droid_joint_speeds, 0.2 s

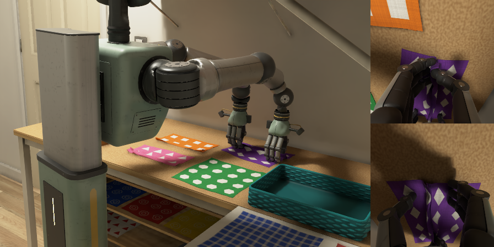R joints 96 3 -129 41 -67 32 -56, 697 -150 798, -1 -1 -100, -99 -16 1, 67, tips 0 -43 145, 23 40 147, 0 42 146, -23 41 147. L joints 97 -7 -130 44 -65 33 -25, 670 35 801, 0 0 -100, 99 15 0, 0, tips 0 7 143, 23 -2 144, 0 -11 148, -23 -3 145. Torso joints 648. Base. Camera -649 -1022 1373, 66 69 -28, 73 -69 3

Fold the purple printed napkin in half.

[-0.01, -0.03, -0.04, -0.07, 0.01, 0.05, -0.03, 0.21, 0.000, -0.031, 0.000, 0.000, 0.035, 0.000, 0.000, 0.060, -0.005, 0.000, 0.059, -0.005, 0.00, 0.00, 0.00, 0.00, 0.00, 0.00, 0.00, 1.00, 0.000, 0.000, 0.000, 0.000, 0.000, 0.000, 0.000, 0.000, 0.000, 0.000, 0.000, 0.000, 0.000, 0.000, 0.000, 0.00]
